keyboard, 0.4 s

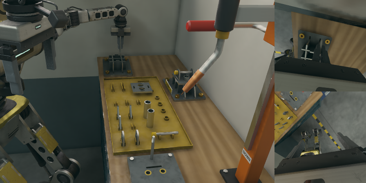R -204 258 499, 0 100 0, -27 0 -96, 110. L -77 555 1487, -1 100 0, 99 1 14, 5. Base. Camera 653, 2 50 87, 100 -4 0

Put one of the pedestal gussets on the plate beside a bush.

L> f38 x5
